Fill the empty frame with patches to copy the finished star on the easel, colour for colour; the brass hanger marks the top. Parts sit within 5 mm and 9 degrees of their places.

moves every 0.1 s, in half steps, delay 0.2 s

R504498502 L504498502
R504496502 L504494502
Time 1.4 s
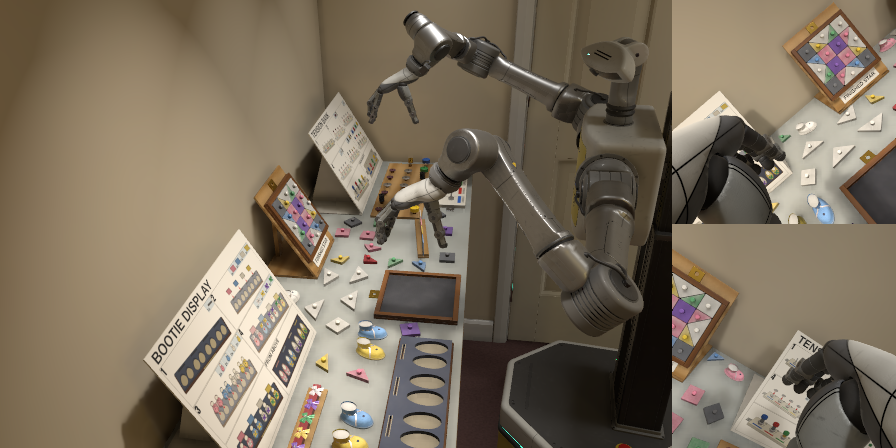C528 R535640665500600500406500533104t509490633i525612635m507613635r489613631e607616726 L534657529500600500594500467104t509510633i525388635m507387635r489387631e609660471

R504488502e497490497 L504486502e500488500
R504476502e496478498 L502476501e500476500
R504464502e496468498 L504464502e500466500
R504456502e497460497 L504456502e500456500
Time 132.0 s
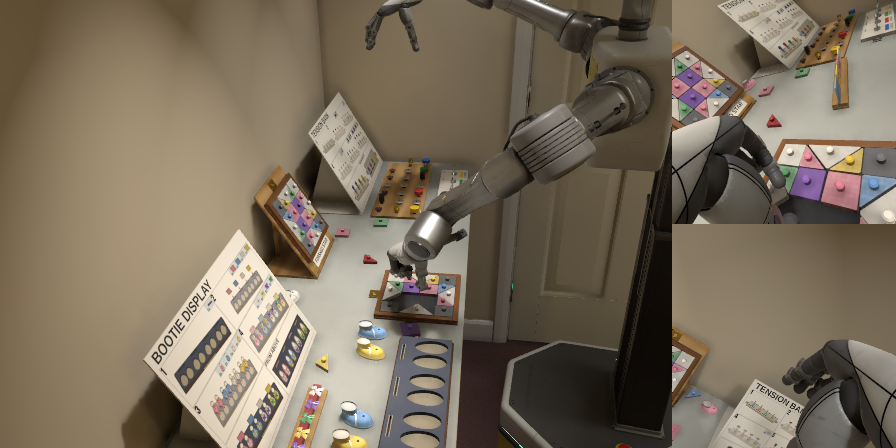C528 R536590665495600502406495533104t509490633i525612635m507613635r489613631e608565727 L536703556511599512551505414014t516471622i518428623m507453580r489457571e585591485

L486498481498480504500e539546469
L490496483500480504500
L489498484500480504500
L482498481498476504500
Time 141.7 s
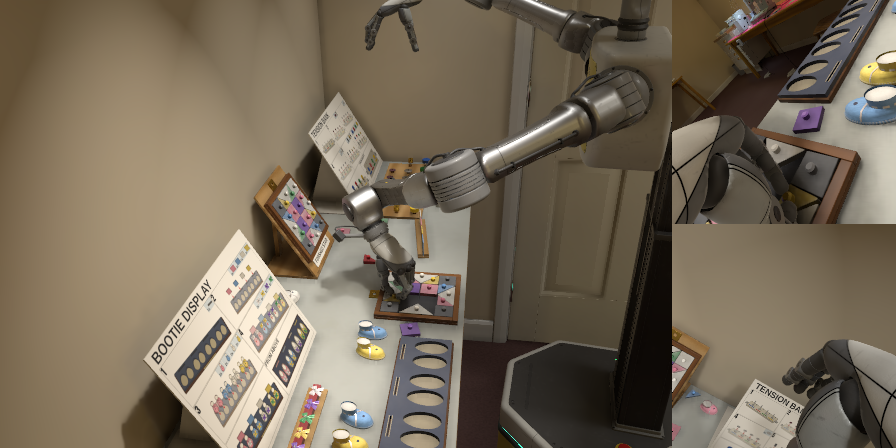C528 R536590665495600502406495533104t509490633i525612635m507613635r489613631e607566727 L527715560504600496431506572001t518461622i519435624m507453575r489456567e556624523

L493452521503482497500t499509500i499493500m500500502r500501503
L486458542506466496500m500500502r500501503
L476466570509446493500i500499500m500500503r500500503
L468474591512428492500m500500503r500500502
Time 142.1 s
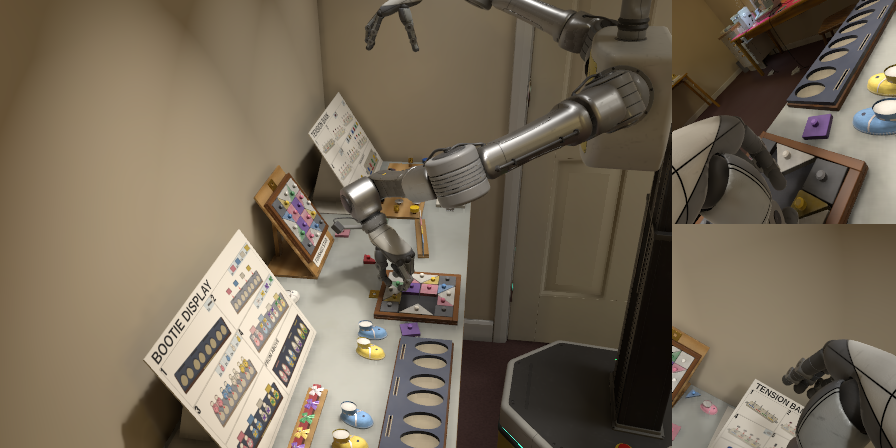C528 R536590665495600502406495533104t509490633i525612635m507613635r489613631e607566727 L526707563505600498425505565012t516469622i518428624m507453577r489457569e555620524

L464484600514418493500e479514563
L463492602517416496500e488516549
L463494602517416501500e491516535
L464494598516416503500
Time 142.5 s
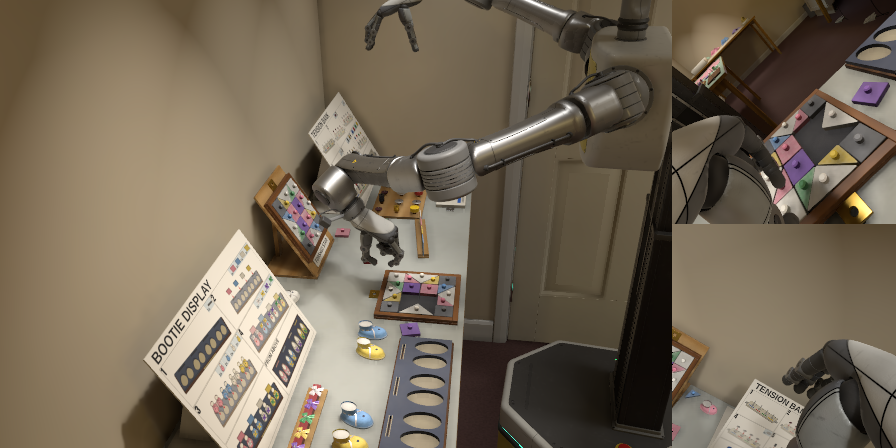C528 R535590666495600502406495533104t509490633i525612635m507613635r489613631e607566727 L518703582508599510402506518014t516471622i518427624m507453580r489457571e551623535

L462494599517416505500
L461496601518416508500
L461496601517416512500e506510485
L460496598514416513500e507502483
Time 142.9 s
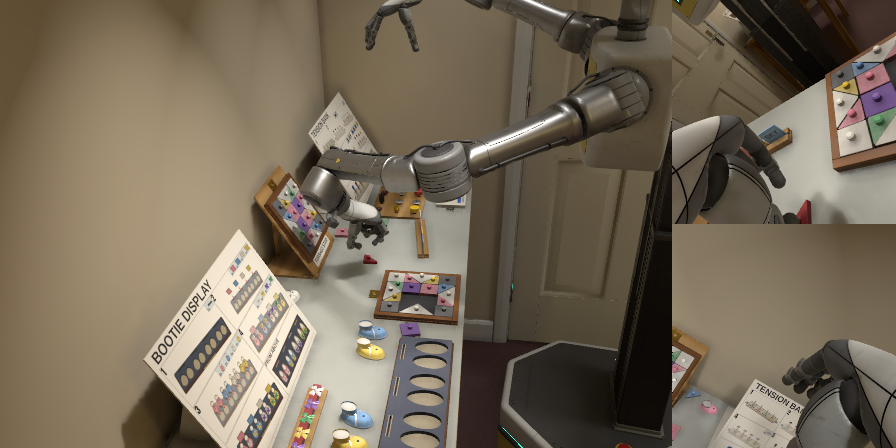C528 R536590665495600502406495533104t509490633i525612635m507613635r489613631e607566727 L509702605496597522409505458014t516471622i518427624m507453580r489457571e552626536

L457494599513414516500e501498492
L458496597512418518500e495488507
L466494583510432517500
L474494565507446514500e491488527
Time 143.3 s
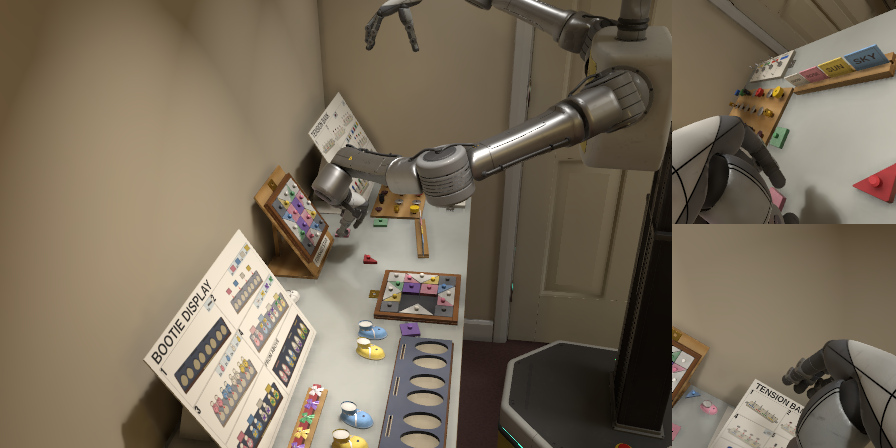C528 R536590665495600502406495533104t509490633i525612635m507613635r489613631e607566727 L499702626474595519450504413014t516471622i518427624m507453580r489457571e552624535

L479494559505454513500e499528528
L479496563505452513500e511576535
L470498570504444517500
L460498574501438518500
